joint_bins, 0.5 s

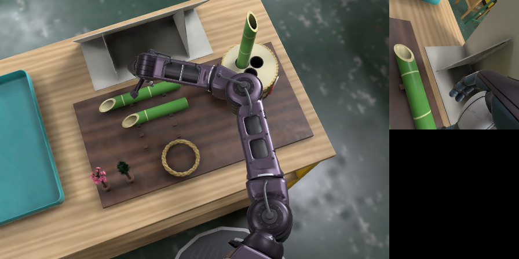R joints 79 61 -89 71 66 -62 31, 555 -434 126, -23 -11 -97, 94 -28 -19, 48, tips 13 9 105, 20 69 106, 5 70 105, -8 34 55, -18 33 50. Torso joints 629. Base. Camera 174 10 1354, 13 -28 -95, -89 -45 1

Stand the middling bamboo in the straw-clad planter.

124 80 121 78 103 95 185 152 128 128 128 128 128 128 128 128 128 128 128 128 128 128 128 128 128 128 128
